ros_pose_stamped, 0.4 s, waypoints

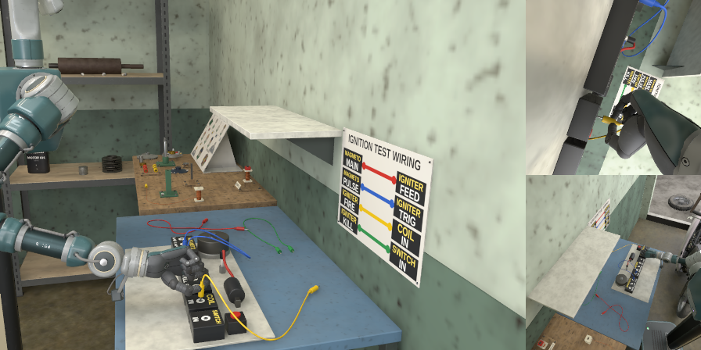R 247 -589 78, 39 -87 -31, 92 37 10, 1, tips 18 35 106, 20 56 108, 6 45 63, -10 43 56, -22 42 51. Base. Camera -232 -1448 584, 57 78 -25, 81 -59 2
pose: {position: {x: 0.2469, y: -0.5890, z: 0.0779}, orientation: {x: 0.477, y: 0.655, z: -0.293, w: 0.507}}
gripper: {position: 0.0005}
thumb: {thumb_x: 0.0178, thumb_y: 0.0353, thumb_z: 0.1064}
index: {index_x: 0.0198, index_y: 0.0565, index_z: 0.1078}
middle: {middle_x: 0.0064, middle_y: 0.0450, middle_z: 0.0627}
ring: {ring_x: -0.0098, ring_y: 0.0433, ring_z: 0.0557}
little: {little_x: -0.0220, little_y: 0.0418, little_z: 0.0508}
base: {forward: 0.0000, left: 0.0000, turn_left: 0.000}

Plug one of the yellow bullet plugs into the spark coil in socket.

pose: {position: {x: 0.2444, y: -0.5863, z: 0.0716}, orientation: {x: 0.477, y: 0.656, z: -0.293, w: 0.507}}
gripper: {position: 0.0000}
thumb: {thumb_x: 0.0203, thumb_y: 0.0488, thumb_z: 0.0994}
index: {index_x: 0.0212, index_y: 0.0439, index_z: 0.1003}
middle: {middle_x: 0.0064, middle_y: 0.0450, middle_z: 0.0628}
ring: {ring_x: -0.0099, ring_y: 0.0428, ring_z: 0.0557}
little: {little_x: -0.0214, little_y: 0.0410, little_z: 0.0514}
base: {forward: 0.0001, left: -0.0002, turn_left: 0.000}
